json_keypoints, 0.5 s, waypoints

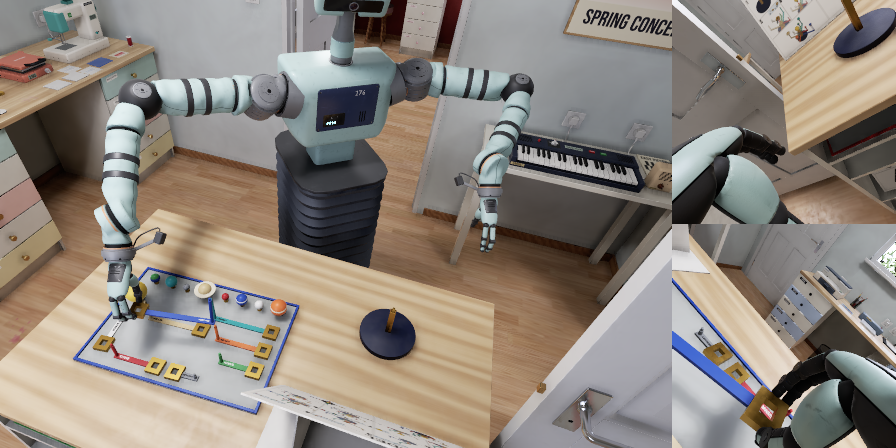R 421 -639 117, 6 11 -99, 89 -46 0, 29, tips 13 19 104, 20 60 105, 6 60 105. L 472 263 113, 0 0 -100, -96 29 0, 81, tips 13 10 103, 20 -89 104, 5 -90 105. Base. Camera 1076 -477 888, -67 32 -67, 37 92 7
{"right": {"points": [414.2, -651.8, 235.6, 399.2, -627.6, 116.5, 442.7, -650.0, 116.5], "thumb": [12.6, 18.5, 104.1], "index": [19.9, 60.0, 104.9], "middle": [5.8, 60.0, 104.9]}, "left": {"points": [472.2, 262.5, 232.9, 424.0, 277.4, 113.0, 520.1, 247.9, 112.8], "thumb": [12.7, 10.4, 103.3], "index": [19.9, -89.0, 104.3], "middle": [5.4, -89.5, 105.2]}, "base": [0.0, 0.0, 0.000]}

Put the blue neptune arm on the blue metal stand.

{"right": {"points": [425.0, -586.8, 258.9, 404.8, -575.4, 140.0, 437.8, -568.0, 139.9], "thumb": [13.9, 36.2, 99.4], "index": [19.0, 51.6, 103.0], "middle": [5.4, 50.5, 102.1]}, "left": {"points": [472.7, 262.2, 232.7, 424.4, 277.2, 112.9, 520.5, 247.6, 112.6], "thumb": [12.7, 10.3, 103.3]}}
